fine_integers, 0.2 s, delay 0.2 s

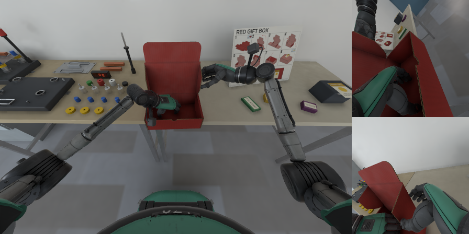R 569 -108 968, -12 86 -50, 99 14 0, 60, tips 15 9 124, 21 85 125, 4 84 125, -13 85 121, -27 87 109. L 504 38 818, 24 7 -97, -34 94 -2, 66, tips 13 -5 125, 19 -84 125, 4 -89 125, -12 -90 122, -27 -91 108. Base. Head 0 45. Camera 137 0 1276, 60 0 -80, 0 -100 0
56904,-10811,96772,-14549,-16687,-8397,6021,1483,913,12415,2097,8479,12503,367,8388,12512,-1260,8497,12141,-2710,8718,10903,50421,3825,81766,-4965,28471,339,6599,1256,-532,12460,1948,-8366,12492,385,-8896,12495,-1239,-8974,12152,-2723,-9140,10844,0,0,0,10,7850

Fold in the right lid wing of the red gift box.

57261,-10857,96521,-14564,-16656,-8429,5995,1506,891,12413,2104,8489,12496,363,8405,12515,-1257,8559,12140,-2720,8756,10923,50361,3906,80633,-4965,28588,499,6857,1458,-633,12403,2092,-8834,12571,384,-8838,12499,-1234,-9028,12171,-2721,-9144,10867,4,-7,0,6,7848
